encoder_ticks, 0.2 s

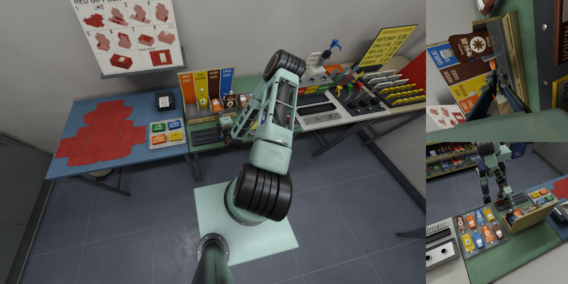R joints 31 73 18 128 -18 -85 -114, 568 -42 78, 95 1 -31, -31 0 -95, 4. Torso joints 437. Base. Camera -15 121 756, 49 -10 -87, -20 -98 0
2398,2873,2252,3510,1847,1084,755,4,437,0,0,2048

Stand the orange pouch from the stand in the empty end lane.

2400,2868,2251,3519,1846,1079,754,5,437,0,0,2048
